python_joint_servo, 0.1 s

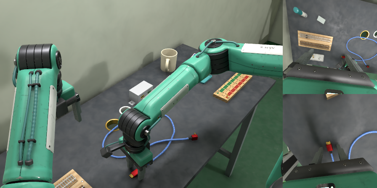R joints 78 -5 -99 83 -101 80 -171, 485 168 20, -1 1 -100, 99 -17 -1, 46. L joints 71 46 -52 95 78 -115 42, 615 320 239, 0 0 -100, 0 -100 0, 110. Torso joints 600. Camera 138 525 741, 52 -58 -63, -74 -67 0
right.servo_j([1.362, -0.079, -1.728, 1.448, -1.761, 1.400, -2.988])
right.gripper.move(0.046)
left.servo_j([1.244, 0.811, -0.908, 1.662, 1.365, -2.000, 0.731])
left.gripper.move(0.110)
torso.move(0.600)

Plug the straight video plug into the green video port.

right.servo_j([1.355, -0.082, -1.736, 1.439, -1.768, 1.392, -2.989])
